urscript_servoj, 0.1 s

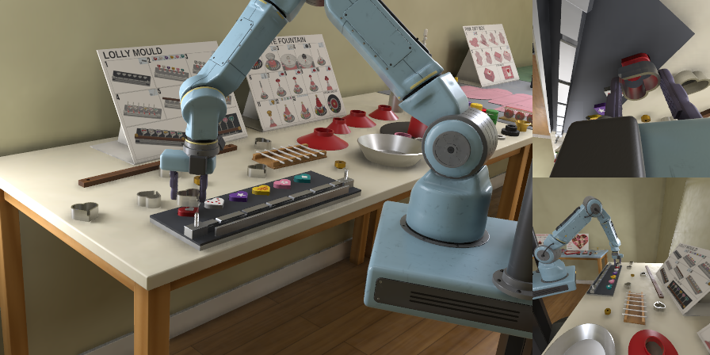R joints 16 44 32 110 -49 43 -72, 540 57 837, 0 0 -100, 98 19 0, 46. Torso joints 490. Base. Camera 145 1149 1303, 22 -91 -34, -96 -26 7
servoj([0.2775, 0.7676, 0.5541, 1.9260, -0.8568, 0.7452, -1.2487])
rq_move(93)
set_torso([0.490])
set_base([0.000, 0.000, 0.0000])

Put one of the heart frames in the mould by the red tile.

servoj([0.2698, 0.7736, 0.5500, 1.9276, -0.8615, 0.7367, -1.2435])
rq_move(120)
set_base([0.000, 0.000, -0.0002])
